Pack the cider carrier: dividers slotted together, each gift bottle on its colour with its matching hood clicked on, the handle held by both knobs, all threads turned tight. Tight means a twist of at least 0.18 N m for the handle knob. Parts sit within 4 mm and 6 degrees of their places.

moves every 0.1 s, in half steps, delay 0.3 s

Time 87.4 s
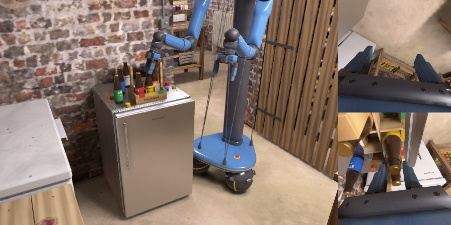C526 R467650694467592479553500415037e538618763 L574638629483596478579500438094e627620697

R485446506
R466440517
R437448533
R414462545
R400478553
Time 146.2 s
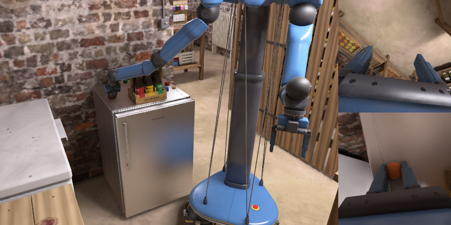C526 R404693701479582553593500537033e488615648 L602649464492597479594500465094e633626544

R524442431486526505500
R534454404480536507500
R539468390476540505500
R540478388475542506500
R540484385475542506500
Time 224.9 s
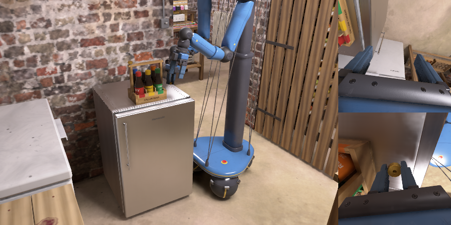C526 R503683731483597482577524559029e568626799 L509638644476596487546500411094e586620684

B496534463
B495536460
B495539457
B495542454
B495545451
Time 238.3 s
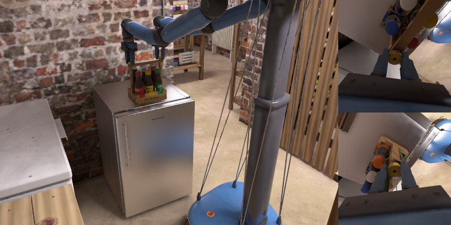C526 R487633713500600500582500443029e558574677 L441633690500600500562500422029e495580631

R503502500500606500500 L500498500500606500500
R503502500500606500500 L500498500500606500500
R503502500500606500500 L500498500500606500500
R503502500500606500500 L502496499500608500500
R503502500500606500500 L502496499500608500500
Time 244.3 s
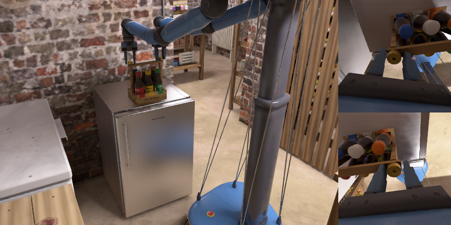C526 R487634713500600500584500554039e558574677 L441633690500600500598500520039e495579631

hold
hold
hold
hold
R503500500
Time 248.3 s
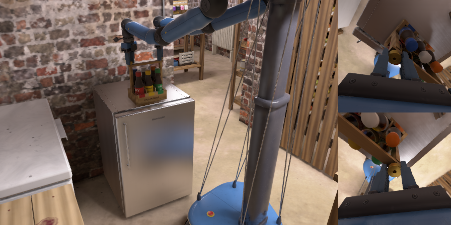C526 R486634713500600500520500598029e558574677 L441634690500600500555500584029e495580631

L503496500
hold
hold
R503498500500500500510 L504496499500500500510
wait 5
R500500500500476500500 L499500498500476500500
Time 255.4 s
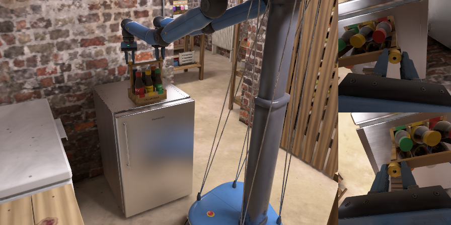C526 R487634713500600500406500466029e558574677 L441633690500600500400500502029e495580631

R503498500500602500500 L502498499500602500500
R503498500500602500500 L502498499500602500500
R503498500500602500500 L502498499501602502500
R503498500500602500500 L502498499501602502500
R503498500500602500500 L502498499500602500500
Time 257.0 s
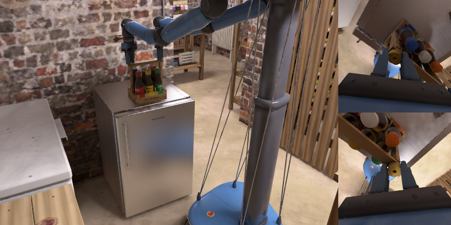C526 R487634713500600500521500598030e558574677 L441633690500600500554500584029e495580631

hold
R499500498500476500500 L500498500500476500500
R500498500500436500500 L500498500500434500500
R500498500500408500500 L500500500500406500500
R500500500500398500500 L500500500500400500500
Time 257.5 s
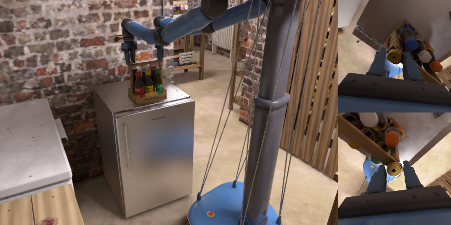C526 R487634713500600500518500598039e558574677 L441633690500600500552500585039e495580631

R502500499500398500500 L503498500500398500500
R502498499500398500500 L502498499500398500500
R500498500500398500500 L502500499500398500500
R500498500500398500500 L500500500500398500500
R502500499500398500500 L500500500500398500500
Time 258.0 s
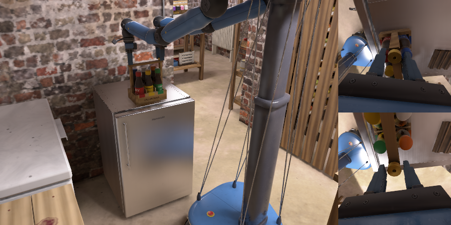C526 R487634713500600500435500576039e558574677 L441633690500600500466500594039e495580631

R502500499500398500500 L500498500500398500500
R500500500500398500500 L502498499500398500500
R500498500500400500500 L502498499500400500500
R500498500500398500500 L500500500500398500500
R502498499500398500500 L500500500500398500500
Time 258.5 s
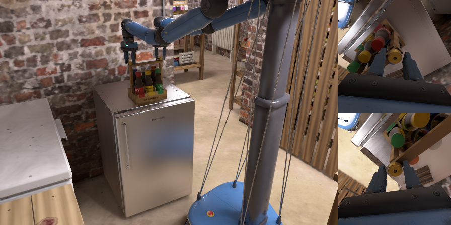C526 R487634713500600500401500488039e558575677 L441633690500600500403500524039e495580631

R500498500500398500500 L502500499500398500500
R500500500500398500500 L502498499500398500500
R500500500500398500500 L500498500500398500500
R502500499500398500500 L500500500500398500500
R502498499500398500500 L500500500500398500500
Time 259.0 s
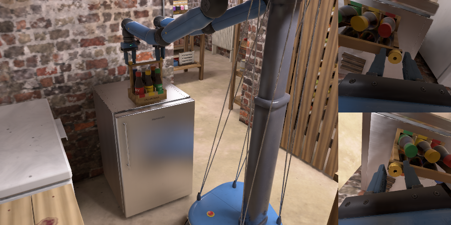C526 R487634713500600500455500411039e558575677 L441633690500600500426500432039e495580631

R502498499500400500500 L500498500500398500500
R500498500500400500500 L502498499500400500500
R500500500500398500500 L502498499500400500500
R500500500500398500500 L500500500500398500500
R500500500500398500500 L500500500501398502500
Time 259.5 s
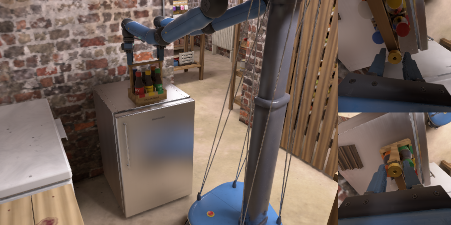C526 R487634713500600500549500413039e558575677 L441633690500600500515500401039e495580631

R500498500500398500500 L500498500501398502500
R502498499501398502500 L502498499502398499500
R502500499501398502500 L502500499502398499500
R502502499502398499500 L500500500500398500500
R500498500500422500500 L500498500500422500500
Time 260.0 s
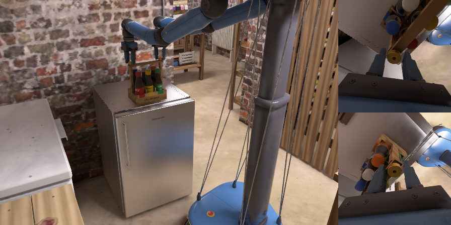C526 R487633713500600499600500493039e558574677 L441633691500600500591500458039e495580631

R500498500500464500500 L500498500500464500500
hold
hold
R502498499500500500481 L502500499500500500480
hold
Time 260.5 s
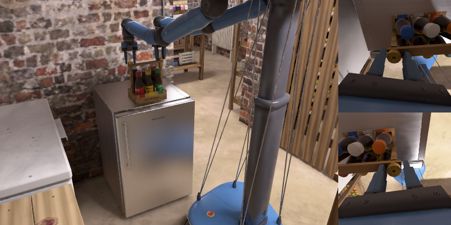C526 R487634713500600500584500555039e558574677 L441633690500600500598500521039e495580631

R500500500
L500498500
hold
hold
hold
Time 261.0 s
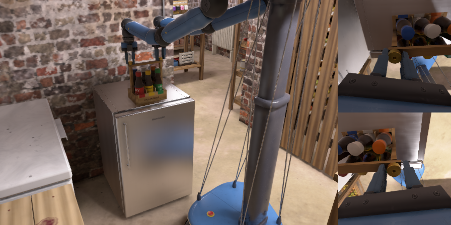C526 R487634713500600500584500555035e558574677 L441633690500600500598500522029e495580631

hold
R503500500500524500500 L503498500500524500500
R503500500500566500500 L503498500500566500500
R503500500500592500500 L503498500500592500500
R503500500500600500500 L503498500500600500500
R503498500500602500500 L503498500500602500500
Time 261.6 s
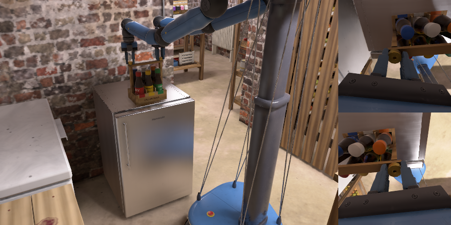C526 R486634713500600500587500548029e558574677 L441633690500600500599500514029e495580631

R503498500500602500500 L503498500500602500500
R502498499500602500500 L503498500500602500500
R502498499500602500500 L503498500500602500500
R503498500500602500500 L503498500500602500500
R503498500500602500500 L503498500500602500500
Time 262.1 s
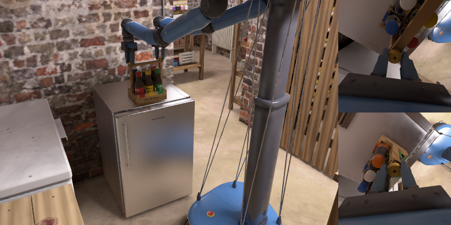C526 R487634713500600500591500458029e558574677 L441633690500600500570500429029e495580631

R503498500500602500500 L503498500500602500500
R501498502500602500500 L504498499500602500500
R501498502500602500500 L504498499500602500500
R501498502500602500500 L504498499500602500500
R501498502500602500500 L504498499500602500500
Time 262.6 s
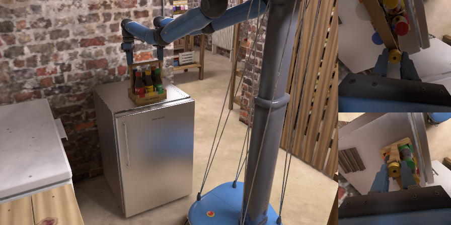C526 R487634713500600500515500401029e558575677 L441633690500600500479500402029e495580631

R501498502500602500500 L504498499500602500500
R501498502500602500500 L503498498500602500500
R501498502500602500500 L503498498500602500500
R501498502500602500500 L502498499500602500500
R502498503502602499500 L502498499500602500500
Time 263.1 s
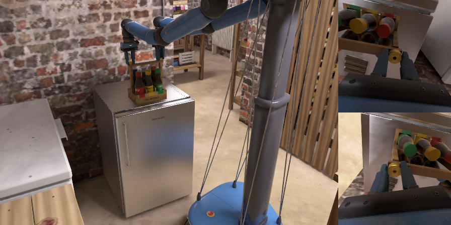C526 R487634713500600500426500432029e558574677 L441633690500600500407500463029e495580631

R502498503502602499500 L502498499500602500500
R502498503502602499500 L502498499500602500500
R504498502502602499500 L502498499500602500500
R504498502500602500500 L502498499500602500500
R504498502500602500500 L502498499500600500500
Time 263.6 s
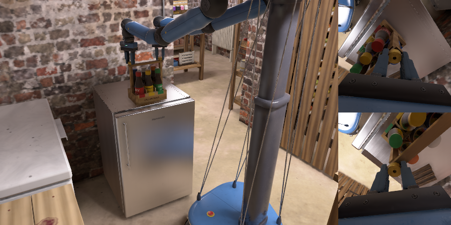C526 R487634713500600499403500524029e558574677 L441633690500600500418500557029e495580631

R504498502502602499500 L502498499500600500500
R503498500502602499500 L502496499500602500500
R503498500500602500500 L502496499500602500500
R503498500500578500500 L502496499500578500500
R503498500500538500500 L502496499500538500500
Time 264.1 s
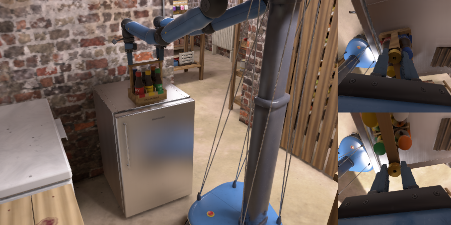C526 R486634713500600500466500594029e558575677 L441633690500600500501500600029e495580631

hold
hold
hold
hold
hold
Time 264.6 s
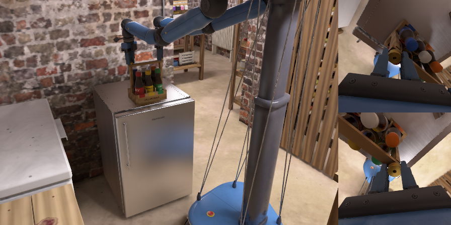C526 R486634713500600500521500598029e558575677 L441633690500600500554500584029e495580631

hold
hold
R503498500500498500510 L503494500500500500510
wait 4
R502498499 L502500499
R502498499500476500500 L499502498500476500500
R500500500500436500500 L499500498500434500500
R499500498500408500500 L500500500500408500500
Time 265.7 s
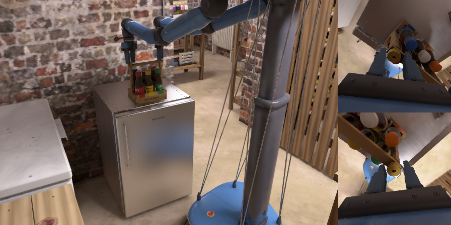C526 R487634713500600500520500598039e558575677 L441633691500600500554500584039e495580631

R500498500500400500500 L502500499500400500500
R502498499500398500500 L502500499500398500500
R502498499500398500500 L502498499500398500500
R502500499500398500500 L500498500500398500500
R500500500500398500500 L500500500500398500500
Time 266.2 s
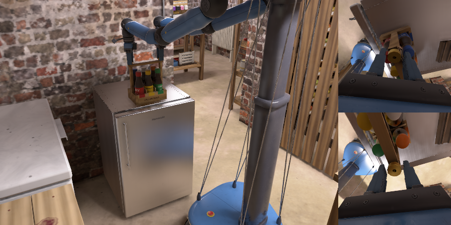C526 R487634713500600500451500587039e558575677 L441633690500600500485500599039e495580631

R500500500500398500500 L500500500500398500500
R500498500500398500500 L502498499500398500500
R502500499500398500500 L502498499500400500500
R502500499500398500500 L502500499500398500500
R502498499500400500500 L500500500500398500500
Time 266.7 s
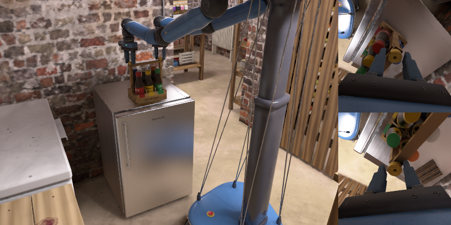C526 R487634713500600500400500507039e558574677 L441633690500600500409500542039e495580631

R500498500500398500500 L500500500500398500500
R500500500500398500500 L500498500500398500500
R500500500500398500500 L500498500500398500500
R500500500500398500500 L500498500500398500500
R500498500500398500500 L502500499500398500500
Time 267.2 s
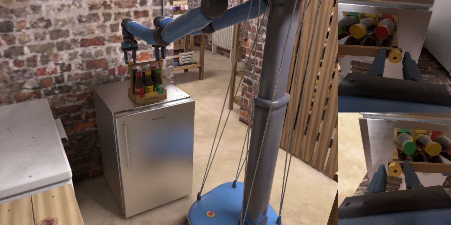C526 R487634713500600500438500421039e558574677 L441633690500600500414500448039e495580631

R502498499501398502500 L502500499500398500500
R502498499501398502500 L502498499500398500500
R502500499500422500500 L500498500500422500500
R500498500500464500500 L500498500500464500500
hold
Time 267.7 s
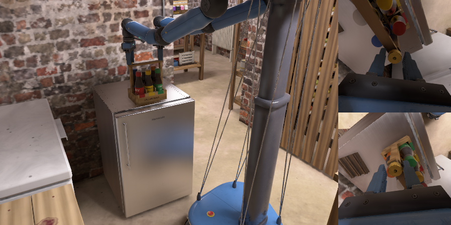C526 R487634713500600500531500405039e559575677 L441633690500600500496500400039e495580631

hold
R500500500500500500480 L500500500500500500480
hold
hold
hold
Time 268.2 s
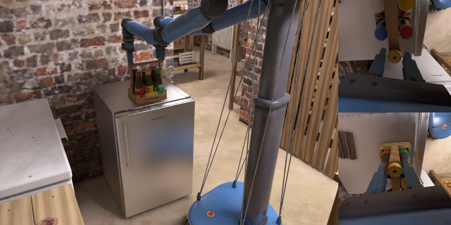C526 R487634713500600500555500416039e558575677 L441633690500600500522500402039e495579631

hold
hold
R500498500500524500500 L502500499500524500500
R500498500500566500500 L502500499500564500500
R500498500500594500500 L502500499500590500500
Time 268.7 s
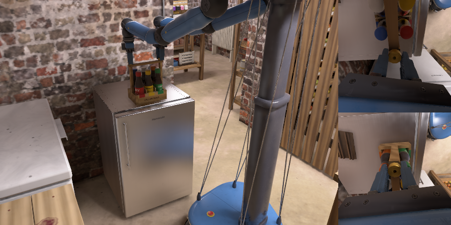C526 R487634713500600500555500416029e558574677 L441633690500600500522500402029e495579631

R500498500500602500500 L502500499500596500500
R500498500500602500500 L500500500500598500500
R500498500500602500500 L500500500500598500500
R501498502500604500500 L500500500500598500500
R501498502500604500500 L501500502500598500500
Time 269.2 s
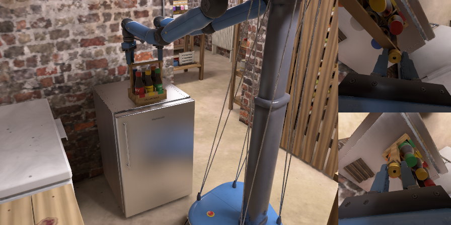C526 R487634713500600500477500403029e559575677 L441633690500600500446500416029e495580631

R501498502500602500500 L503500500500598500500
R501498502500602500500 L503500500500598500500
R501498502500602500500 L503500500500600500500
R501498502500602500500 L503498500500600500500
R502498503500602500500 L503498500500598500500
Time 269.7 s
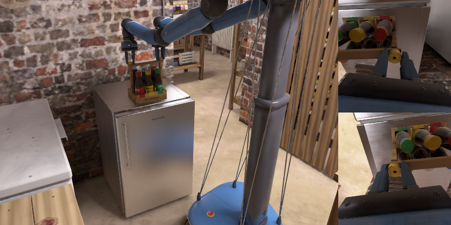C526 R487634713500600500406500466029e558575677 L441633690500600500400500495029e495580631

R502498503500602500500 L503498500500598500500
R502498503500580500500 L503498500500576500500
R504498502500538500500 L503498500500536500500
hold
hold
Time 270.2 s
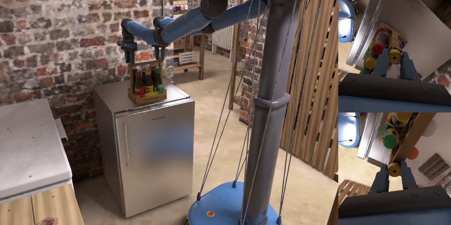C526 R486634713500600500413500549029e558575677 L441633690500600500429500570029e495580631

hold
hold
L504500502
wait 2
R504498502500522500500 L504500502500522500500
R504498502500544500500 L504500502500544500500
R504498502500552500500 L504500502500552500500
R504498502500552500500 L504500502500552500500
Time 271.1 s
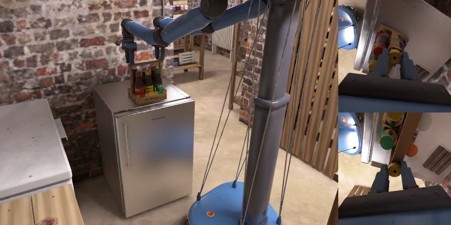C526 R486634713500600500422500563029e558574677 L441633690500600500441500580029e495580631

R504498502500552500500 L504500502500554500500
R504498502500554500500 L504500502500556500500
R503498500500554500500 L503500500500554500500
R500498500500552500500 L501500502500552500500
R499498498500552500500 L498500501500552500500
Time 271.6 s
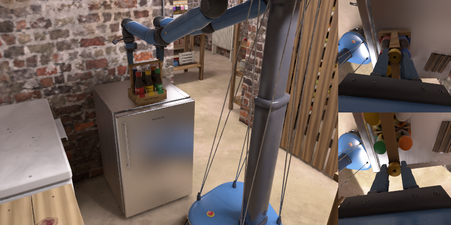C526 R487634713500600500457500590029e558574677 L441633691500600500481500598029e495580631

R498498501500548500500 L497500502500550500500
R498498501500530500500 L497500502501532502500
L498500504501514502500
hold
hold
